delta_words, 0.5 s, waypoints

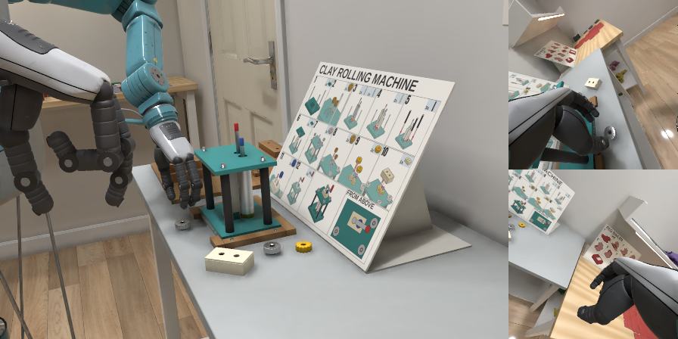R -147 130 397, 0 100 0, 100 0 7, 24, tips 15 19 125, 15 74 125, 6 43 74. L -164 328 938, -1 100 0, -64 0 77, 40, tips 15 -20 124, 23 -74 126, 6 -74 125. Base. Camera 393, -2 29 96, 100 8 0

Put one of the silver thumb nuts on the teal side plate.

R right 0 open 1t500500500i500500500m500501500 L down 18 tipaway 0t500500500i500500500m500501500 B500500500
